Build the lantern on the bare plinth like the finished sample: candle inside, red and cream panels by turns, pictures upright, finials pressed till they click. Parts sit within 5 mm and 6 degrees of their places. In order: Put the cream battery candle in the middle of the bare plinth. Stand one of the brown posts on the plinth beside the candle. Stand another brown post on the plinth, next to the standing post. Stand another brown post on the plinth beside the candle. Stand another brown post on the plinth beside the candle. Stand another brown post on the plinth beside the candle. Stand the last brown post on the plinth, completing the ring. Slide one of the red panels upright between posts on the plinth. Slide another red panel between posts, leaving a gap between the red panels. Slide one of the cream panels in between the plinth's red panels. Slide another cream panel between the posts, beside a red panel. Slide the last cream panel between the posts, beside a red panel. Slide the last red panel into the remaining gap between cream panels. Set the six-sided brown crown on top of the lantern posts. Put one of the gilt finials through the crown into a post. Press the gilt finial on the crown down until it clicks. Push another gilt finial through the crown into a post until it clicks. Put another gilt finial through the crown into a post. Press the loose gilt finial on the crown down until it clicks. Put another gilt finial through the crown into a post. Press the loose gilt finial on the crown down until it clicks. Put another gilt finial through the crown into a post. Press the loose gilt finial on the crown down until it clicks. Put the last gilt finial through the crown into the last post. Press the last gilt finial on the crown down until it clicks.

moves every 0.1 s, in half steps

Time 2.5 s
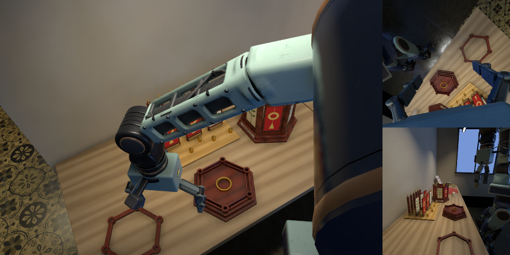C549 R474666330506600499401506515138e544554316

B537467563
B539465566
B540465567
B540465568
B540465567
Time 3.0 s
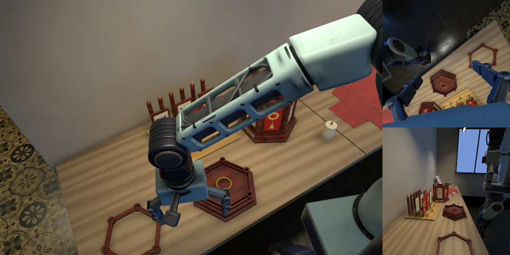C549 R487666323506600500401506489138e559554327

B538466564
B536468560
B534470557
B531472554
B528475548
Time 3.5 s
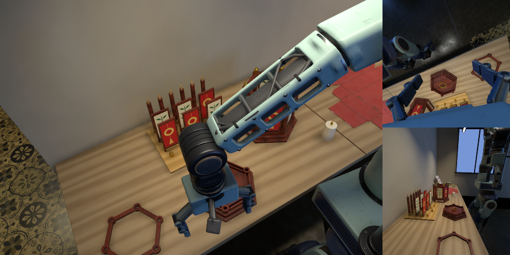C549 R501666320506600501406506468138e570554340

R500500498 B525477543
B521480536
B516484529
B512488521
B508492514
